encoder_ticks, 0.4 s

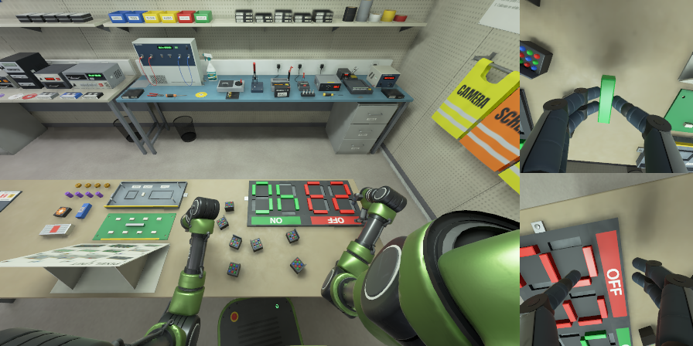R joints 49 5 109 21 -80 149, 409 -543 877, 0 0 -100, -96 27 -1, 73, tips 0 -46 146, 12 45 147, -12 45 147. L joints -17 0 115 -44 -112 -96, 451 182 875, 7 0 -100, 11 99 1, 13, tips 0 15 145, 12 -15 147, -12 -15 147. Torso joints 624. Base. Camera 108 -16 1626, 64 -12 -76, -19 -98 0
2611,2104,3290,2292,1143,3740,73,0,-46,146,12,45,147,-12,45,147,1850,2043,3354,1542,772,955,13,0,15,145,12,-15,147,-12,-15,147,624,0,0,2048

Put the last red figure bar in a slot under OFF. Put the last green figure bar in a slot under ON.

2681,2053,3403,2301,1079,3747,90,0,-54,146,12,53,147,-12,53,147,1733,2152,3232,1547,772,1035,0,0,4,141,12,-5,143,-12,-6,144,624,0,0,2048
